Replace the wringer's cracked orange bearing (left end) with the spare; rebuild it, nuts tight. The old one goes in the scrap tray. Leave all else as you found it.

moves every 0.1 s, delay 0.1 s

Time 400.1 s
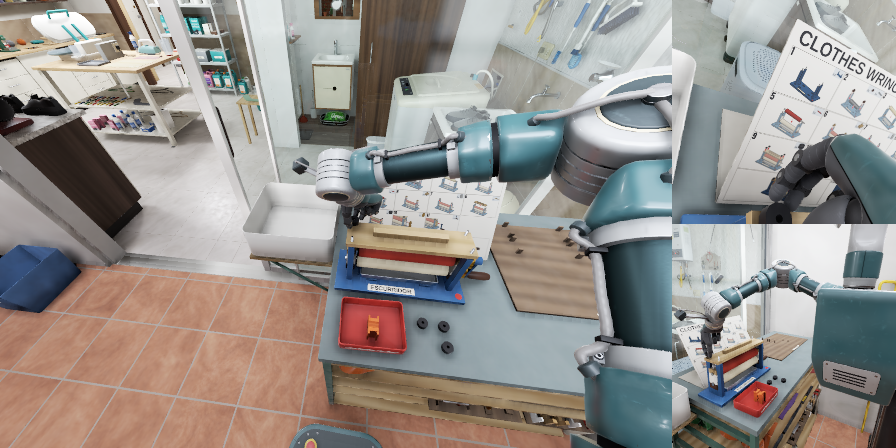C546 R513604357500600501540500592028t516525624i524568625m506568625r490540562l478540556e572525300

R499499499501445500500l501500502e543506480
R500499500501447500500r500500502
R500499500501453500500r500500502l500500502
R500500501500460500500r500500502
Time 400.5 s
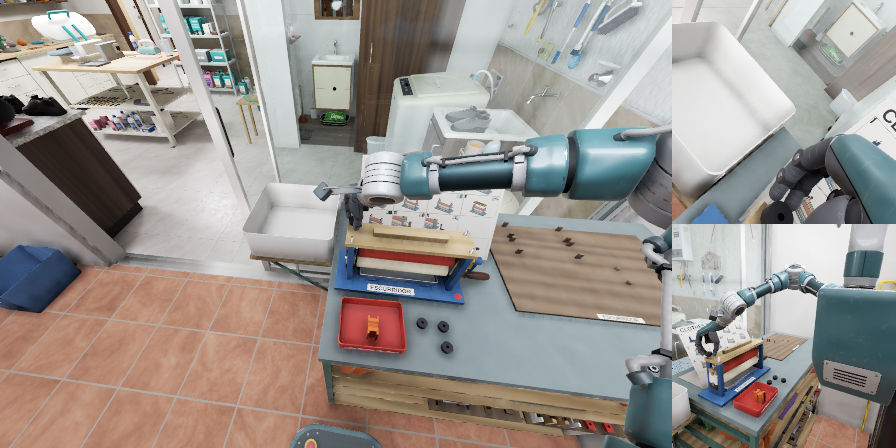C546 R513604356501600501467499594028t515525624i524568625m506568625r490540565l478540558e587528293

R499500501500464500500
R499499501500466501500l501500501
R500499500501467501500e513534500
R500499500501467500500e512550503
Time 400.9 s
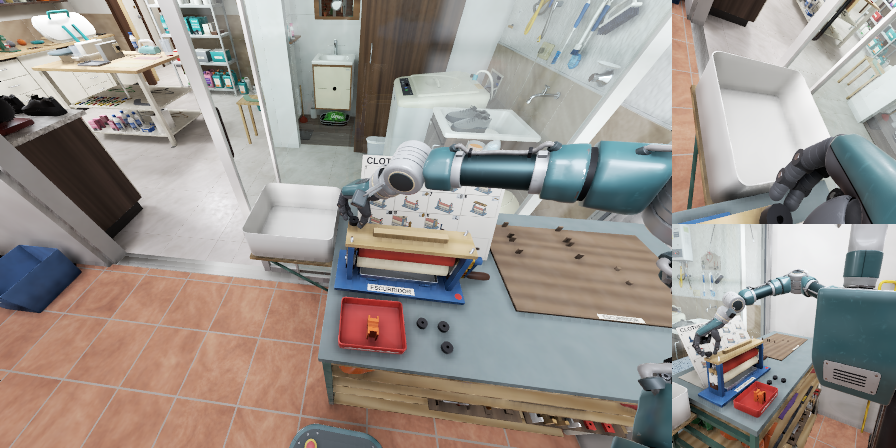C546 R513604357500600501426499567028t515525624i524568625m506568625r490540566l479539559e593535291

R500501499500464499500
R500501500500460499500
R498500499500456500500
R498500499500451500500
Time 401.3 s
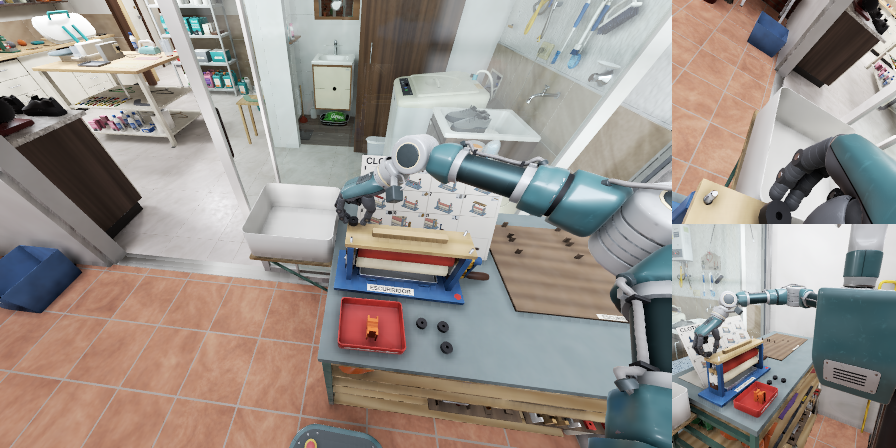C546 R513604357501600501402501518029t515525624i524568625m506568625r490540566l479540559e591552295

R498500499501447500500
R498501499501445500500
R499501499501445499500
R499501498501445498500
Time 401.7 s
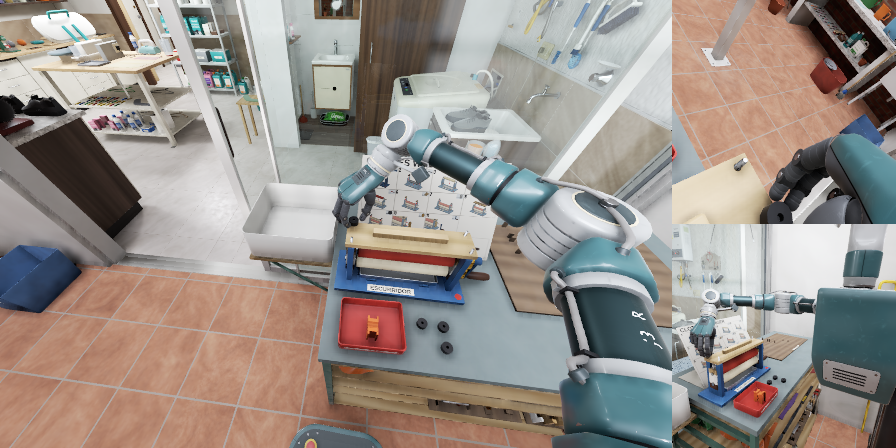C546 R513605357499600501417500445029t515525624i524568625m506568625r490540566l479540559e574558305

R499500498501445498500
R499499498501450498500
R499499499501456498500
R499500499501459498500
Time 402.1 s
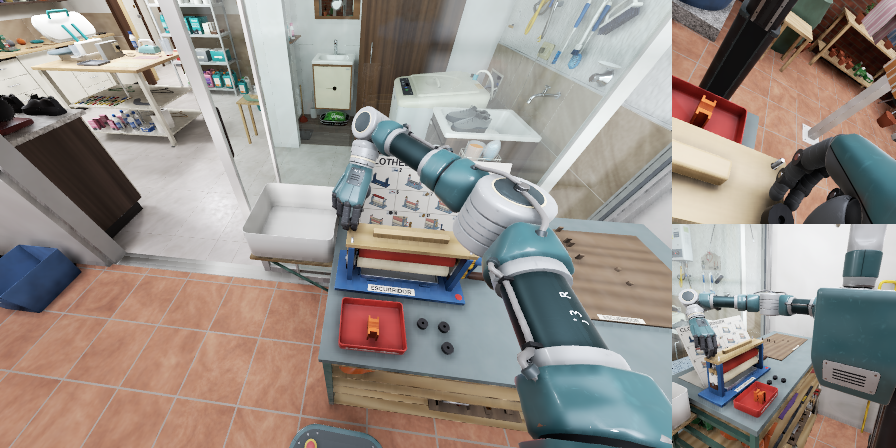C546 R513604356498600501473500404029t515525624i524568625m506568625r490540566l479540559e554557310

R499500499501459497500e459465502
R500498500502459497500e462462500
R500498499501469499500
R500499498500484499500
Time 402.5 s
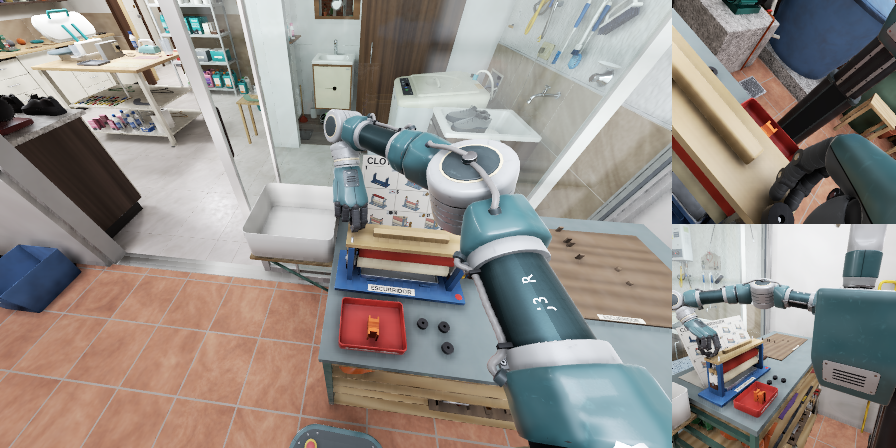C546 R513604357500600501526501403029t515525624i524568625m506568625r490540566l479540559e542544311

hold
hold
Ri500502500
Rt500505500i500497500m500496500
R499500499500501501500
